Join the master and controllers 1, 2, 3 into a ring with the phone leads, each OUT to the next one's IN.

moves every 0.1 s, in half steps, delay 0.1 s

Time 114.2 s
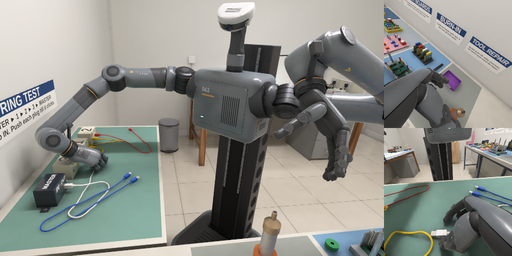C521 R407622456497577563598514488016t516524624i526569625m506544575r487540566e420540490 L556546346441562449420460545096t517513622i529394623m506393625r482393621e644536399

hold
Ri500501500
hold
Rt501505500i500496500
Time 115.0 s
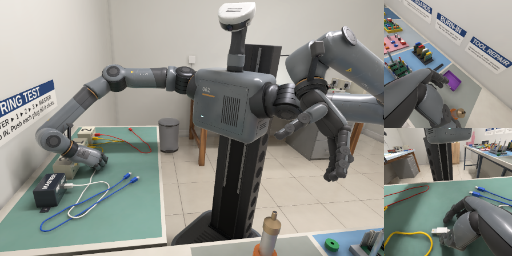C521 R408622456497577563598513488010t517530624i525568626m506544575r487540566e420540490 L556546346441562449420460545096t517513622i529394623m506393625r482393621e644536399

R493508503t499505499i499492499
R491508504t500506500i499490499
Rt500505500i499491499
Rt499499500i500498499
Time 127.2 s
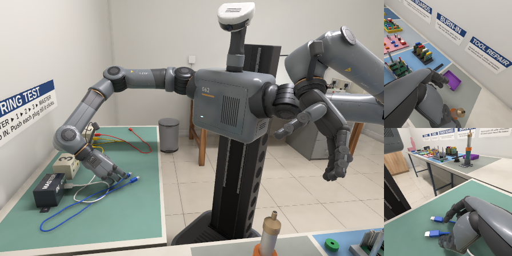C521 R438617429535578552571515431016t516524624i526569625m506544575r487541567e419542495 L556546346441562449420460545096t517513622i529394623m506393625r482393621e644536399

hold
R505504513t500505500i499495500
R509510524
R512518526t500505500i499495500
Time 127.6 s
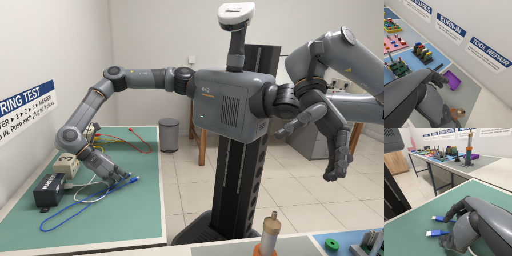C521 R439618431534578553571515431013t517526624i525567625m506544575r487541567e419542496 L556546346441562449420460545096t517513622i529394623m506393625r482393621e644536399

R508524522499500498500t500504500i499495500
R506522515t500504500i499495500
R502514506t500504500i499495500
Rt500504500i499494500
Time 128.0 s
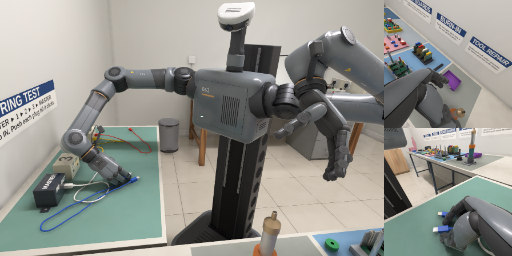C521 R441622434535578552571514431005t517530624i525561625m506544575r487541567e419543499 L556546346441562449420460545096t517513622i529394623m506393625r482393621e644536399

Rt500505500i500494500
R501508502t499506500i499494500
Rt500503499i500498499
Rt499507498i499494498m500500499r500500499
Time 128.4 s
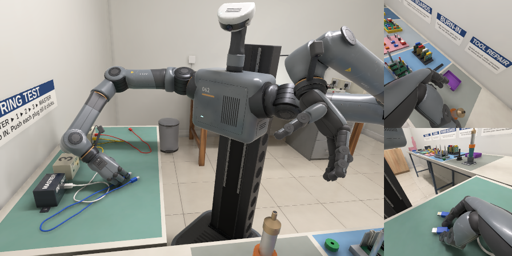C521 R441622434535578552571514431003t518531625i524557626m506544575r487541567e419543499 L556546346441562449420460545096t517513622i529394623m506393625r482393621e644536399

Rt499511496i499491496m500500497r500500497
Ri499492497
R503504501500498500500i499492497m500500497r500500497
R502494499m500500497r500500497
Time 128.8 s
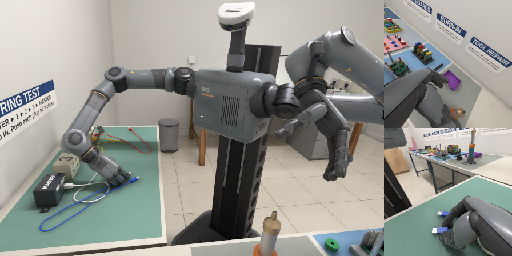C521 R441622434535578553572514432002t518531624i524555625m506544572r487541564e419543499 L556546347441562449420460545096t517513622i529394623m506393625r482393621e644536399

R501482497499494498500t500511497m500500497r500500497
R498474494499484498500t502510498m500500497r500500497
R499474492500474500500t503507499i499495498m500500497r500500497
R498474488500468500500t503506499m500500497r500501498
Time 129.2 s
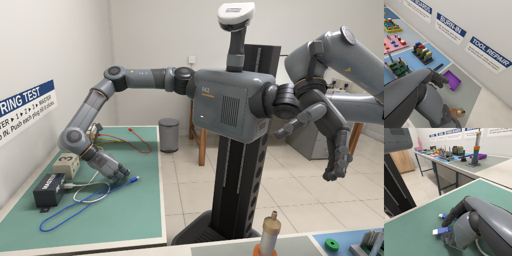C521 R440618434530578555577514438001t515532624i524556625m506544569r487541560e419542497 L556546347441562449420460545096t517513622i529394623m506393625r482393621e644536398

R496472482500464500500m500500499r500501500
R493474481500462500500
R492476479500462500500m500500501
R490478478500462500500
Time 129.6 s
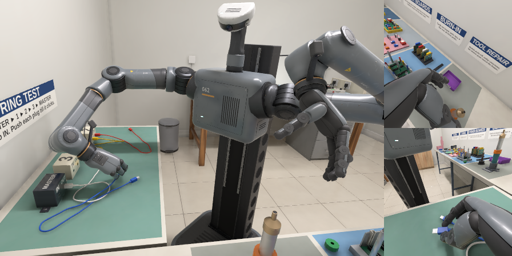C521 R439613431514578561591514461001t516532624i524556625m506544567r487542560e420541488 L556546346441562449420460545096t517513622i529394623m506393625r482393621e644536399

R489482476501462502500
R489486476501462502500
R489488476500462500500
R486488475500462500500
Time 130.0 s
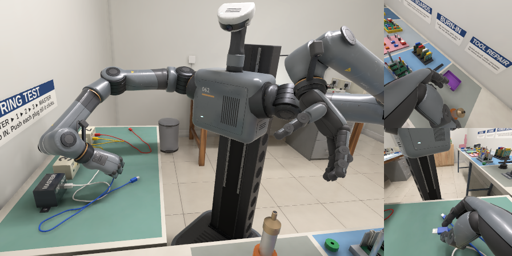C521 R435609426496578563598514489001t516532624i524556625m506544568r487542560e423540476 L556546346441562449420460545096t517513622i529394623m506393625r482393621e644536399

R486490475501462502500
R486492475501464502500
R486494475500464500500
R485496478500462500500
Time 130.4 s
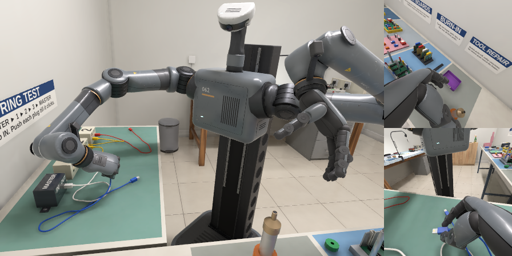C521 R432607420479578559598514517001t516532624i524556625m506544568r487542560e427540465 L556546346441562449420460545096t517513622i529394623m506393625r482393621e644536399

R485498478500462500500
R485500478500462500500
R483502478501462502500
R483502478501462502500e528480466
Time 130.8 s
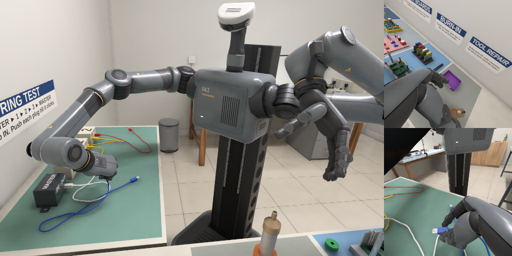C521 R428607415463578551589513544001t516532624i524556625m506544568r487542560e433540457 L556546346441562449420460545096t517513622i529394623m506393625r482393621e644536399

R483502478498462501500e526478467
R481504479498464501500
R482506481500464500500
R482506481500462500500
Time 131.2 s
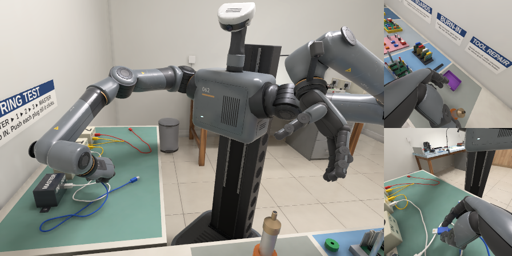C521 R423608410450578538573514567001t516532624i524556625m506544568r487542560e438537450 L556546346441562449420460545096t517513622i529394623m506393625r482393621e644537399

R482510481500462500500
R481510484501462502500
R482512485499462503500
R480514486498462501500
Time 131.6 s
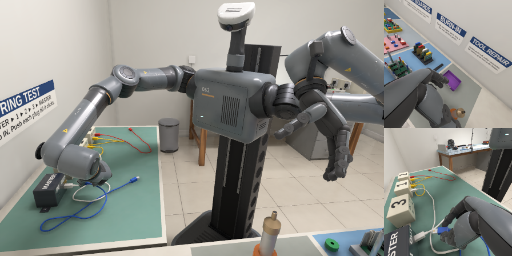C521 R419610405441578522551514585001t516532624i524556625m506544568r487542560e440535448 L556546346441562449420460545096t517513622i529394623m506393625r482393621e644536399

R481516488500464500500
R479518489500464500500
R481518490500464500500
R485516495500468500500
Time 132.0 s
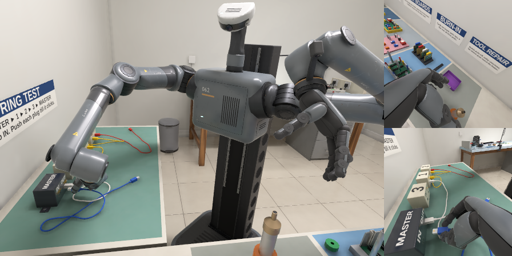C521 R414614402437578505525514596001t516532624i524556625m506544568r487542560e441533448 L556546346441562449420460545096t517513622i529394623m506393625r482393621e644536399

R489516498500474500500
R489516498500484500500
R489512498
R494506500500498500500
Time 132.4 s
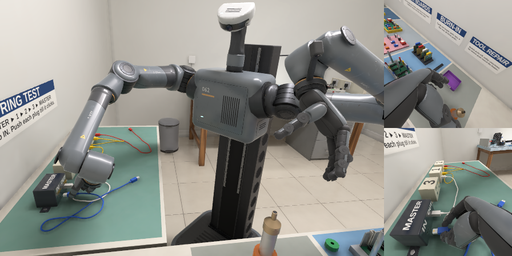C521 R411617401437578495509514599001t516532624i524556625m506544568r487542560e440532449 L556546346441562449420460545096t517513622i529394623m506393625r482393621e644536399

R498502501
hold
hold
R497500499496504500500
R496498500493510498500
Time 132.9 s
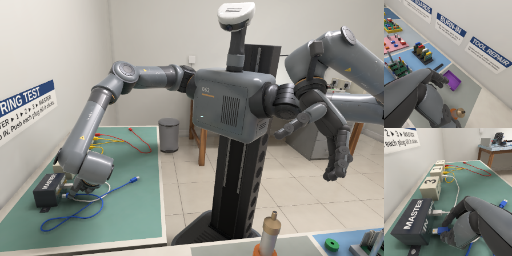C521 R411618401437578494509514599001t516532624i524556625m506544568r487542560e440533449 L556546346441562449420460545096t517513622i529394623m506393625r482393621e644536399

R494498500492512496500
R494498500492510496500
R493498498495506498500
R493498498
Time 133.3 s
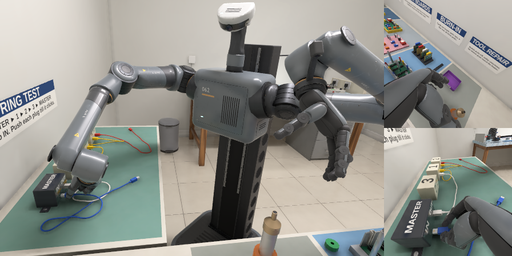C521 R409618401438579495516519597001t516532624i524556625m506544568r487542560e438533450 L556546346441562449420460545096t517513622i529394623m506393625r482393621e644536399

R493500498
R491500499
R491500499
R491500499
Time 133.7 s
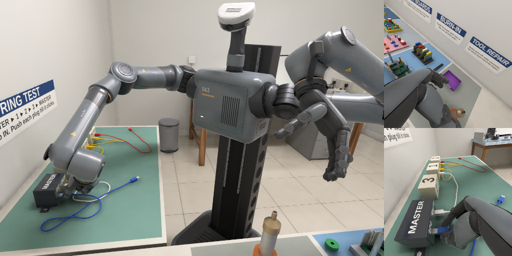C521 R408618400439579495517520596001t516532624i524556625m506544568r487542560e438533450 L556546346441562449420460545096t517513622i529394623m506393625r482393621e644536399

hold
Rt503506499i499493498m500500501r500500501
Rt504507499
Rt504508498i499492497m500500499r500500499
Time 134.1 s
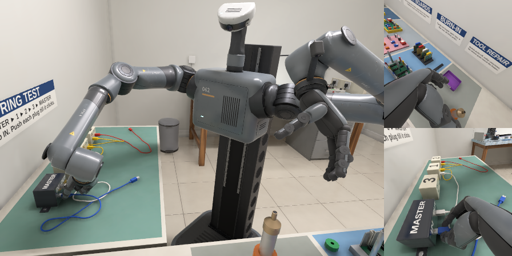C521 R407617400439579495517520596001t516533624i524556625m506544568r487542560e438534450 L556546346441562449420460545096t517513622i529394623m506393625r482393621e644536399

Rt504512497i499487495
R497500497496504500500t505523492i498476489r500500499
R497502497491510499500t507535484i498466480r500500499
R494502496491514499500t507537481i497463477m500501498r500501499
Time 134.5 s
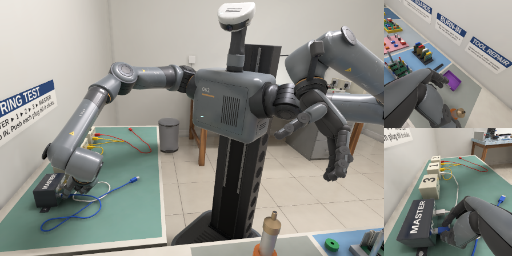C521 R407617400439579494518521596000t516534624i524556625m506544567r487542559e438534450 L556546346441562449420460545096t517513622i529394623m506393625r482393621e644536399

R492502495489514500500t508538481i497463476r500501498
R490502495487514499500m500501498r500501498
R486502492487516499500t511535482m500500498
R483504489487516499500
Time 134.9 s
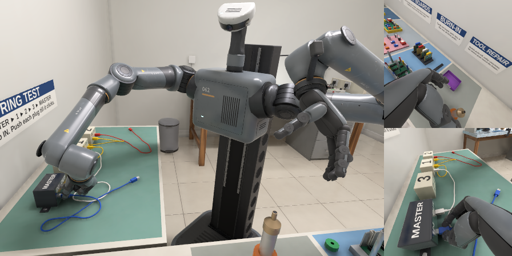C521 R406618400439579495529528592000t513536623i524556625m506545565r486543558e437534452 L556546347440562449420460545096t517513622i529394623m506393625r482393621e644536398

R478504487487514499500 L499500498
R472504489489510500500
R469506490492506501500
R470508490494504500500t510532484
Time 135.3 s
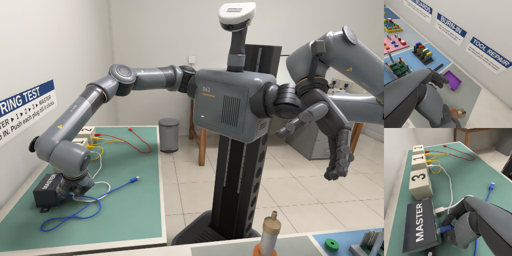C521 R405617399439579495539535585000t511539621i524557625m506545564r486543557e436536453 L556545347440562449420460545096t517513622i529394623m506393625r482393621e644537399

R478508491498500501500
R488508496507488502500
R497508499513478501500
R503508501518474502500
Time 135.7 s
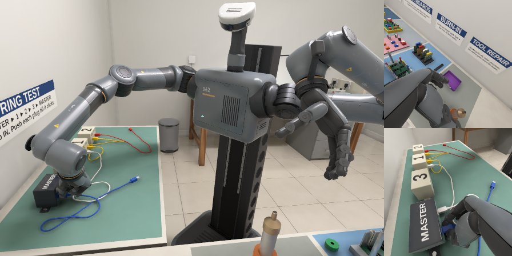C521 R403617399439579495538534586000t508543620i524558626m506545564r486543557e436536452 L556545347440562449420460545096t517513622i529394623m506393625r482393621e644537399

R505506502518476502500
R504506500511484500500
R503506501 L497500499
hold
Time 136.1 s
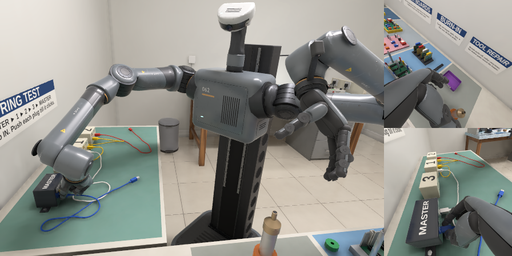C521 R403617399439579495525525593000t510541621i524558626m506545564r486543557e438535451 L556546346441562449420460545096t517513622i529394623m506393625r482393621e644537399

Rt510531484i497462477
Rt508524489i498470484
R502504499t503508497i499489496
R504502499500500500500t500499500i500501500
R509494501500504500500t500499500i500501500
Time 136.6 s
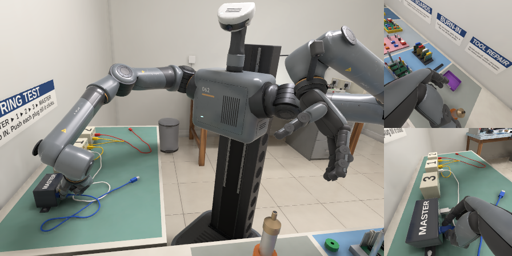C521 R403617399439579494524525594000t510540621i524558626m506545564r486543557e437535451 L556545346441562449420460545096t517513622i529394623m506393625r482393621e644536399

R515482501502510499500t500498500i500501500
R518476502502520499500t500498500i500501500
R518478504502528499500t501494500i500505499m500500502r500499501
R518482504502534499500t504488501i501509499m500499506r500499505
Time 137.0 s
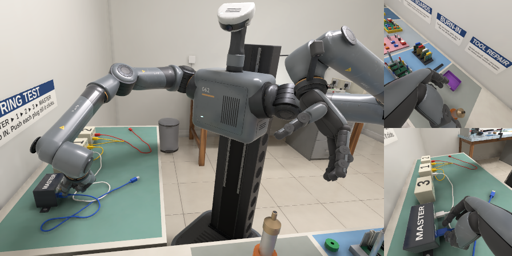C521 R407613399439579502535525590000t509537621i525560626m506545564r486543557e438534450 L556546346441562449420460545096t517513622i529394623m506393625r482393621e644536399

R518484504502538499500t506488502i501509499m500500506
R520486507503538501500t505491502m500500506r500499505
R522486509503538501500t503495501i500502500m500500506r500499505
R522488509502538499500t502498500
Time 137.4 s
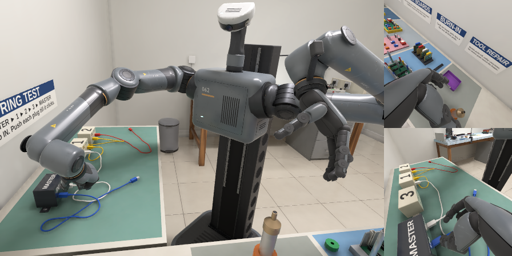C521 R411610401442579521559523578015t515525623i526570625m506544571r487541562e440537448 L556546346441562449420460545096t517513622i529394623m506393625r482393621e644536399

R521490509502538499500r500499503
R521492511502538499500
R521494511501538497500m500500501r500500501
R522494513501538497500
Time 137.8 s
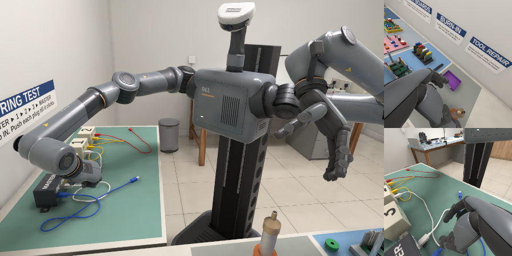C521 R416608404451579537579522558016t516524623i526569625m506544574r487540566e441541447 L556546346441562449420460545096t517513622i529394623m506393625r482393621e644536399

R522494513502538499500
R522498513502538499500
R522498513501538497500
R520498514501538497500
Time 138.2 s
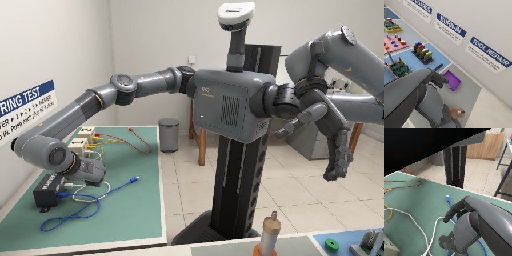C521 R422607407464578551592521533016t517524623i526569625m506544575r487540567e439543450 L556546346441562449420460545096t517513622i529394623m506393625r482393621e644536399

R521500516499538498500
R521502516499538498500
R521502516501538497500e475498535
R521504516501540497500e474496538
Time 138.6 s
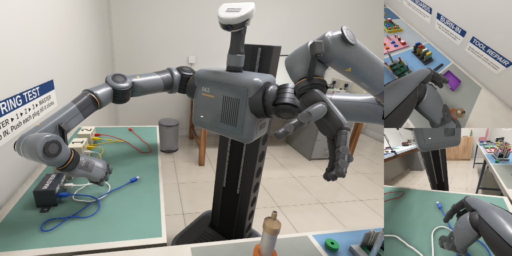C521 R427606410481579559598519505016t517524623i526569625m506544575r487540567e433543456 L556546346441562449420460545096t517513622i529394623m506393625r482393621e644537399

R521504516501540497500
R520504518499538498500
R520506518499538498500
R518506519499538496500
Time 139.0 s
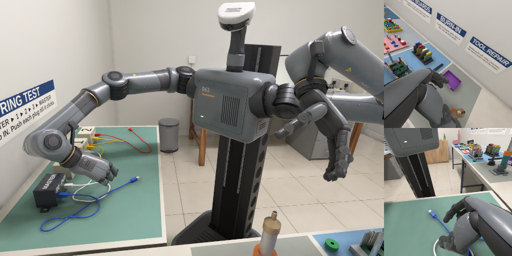C521 R432607414500578562595518476016t517524623i526569625m506544575r487540567e427543465 L556546346441562449420460545096t517513622i529394623m506393625r482393621e644536399

R520508518500538496500
R518510519501538497500
R518512519499538498500
R518512519499538496500
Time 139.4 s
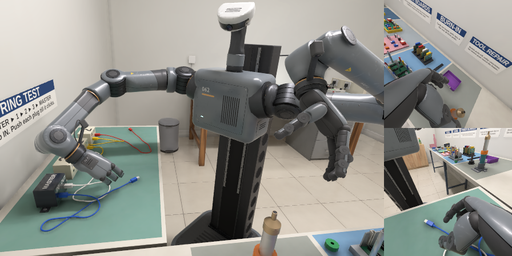C521 R437609418519578560585517450016t517524623i526569625m506544575r487540567e422543477 L556546346441562449420460545096t517513622i529394623m506393625r482393621e644536399

R519514521499538496500
R516514520499538498500
R514518520499538498500
R513518517497534499500
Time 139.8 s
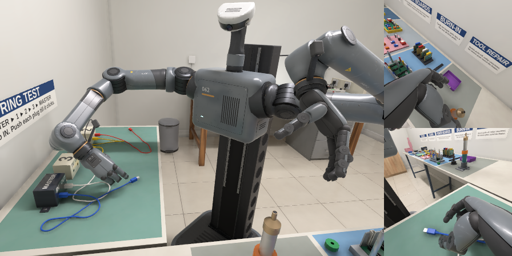C521 R442612422537578551567516428016t517524623i526569625m506544575r487540567e419543491 L556546346441562449420460545096t517513622i529394623m506393625r482393621e644536399

R510516515497530499500
R509516512499520498500
R508516510499512498500
R504512505
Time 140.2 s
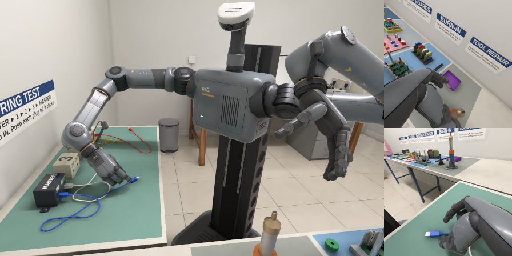C521 R445616425547578542553514416016t517524623i526569625m506544575r487540567e419543502 L556545346441562449420460545096t517513622i529394623m506393625r482393621e644536399

R501504502500502500500
hold
hold
R508504510t500504500i499495500
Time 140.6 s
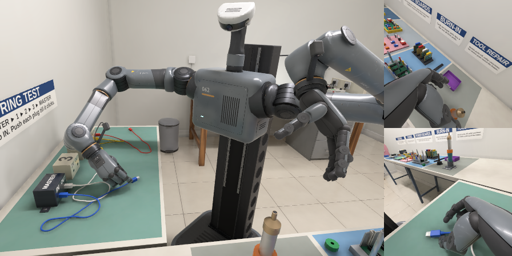C521 R445617425548578541551514415016t517524623i526569625m506544575r487540567e419543503 L556546346441562449420460545096t517513622i529394623m506393625r482393621e644536399

R513510518
R517518522i499495500
R513524517500498500500t500503501i499495500
R508522510i499495500
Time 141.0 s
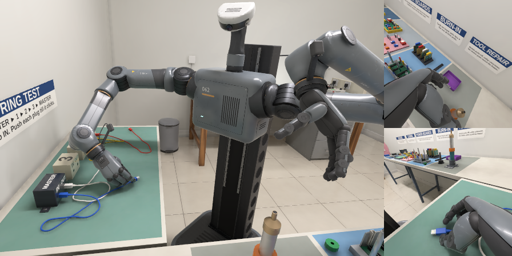C521 R448620429547578541551514415010t517528623i525564625m506544575r487540567e419543505 L556545346441562449420460545096t517513622i529394623m506393625r482393621e644536399

R501514504t500503500i499494500
Rt500506500i499494500
Ri499494500
Rt499506499i499493499
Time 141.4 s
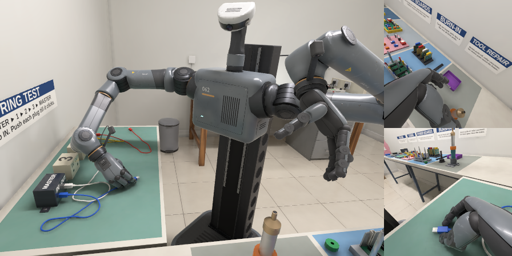C521 R448622429547578542552514415005t517529624i524558625m506544575r487540567e419544506 L556546346441562449420460545096t517513622i529394623m506393625r482393621e644536399

Rt499508499
Rt500507498i500495498m500500499
Rt500511497i499492497m500500497r500500497
R503504501
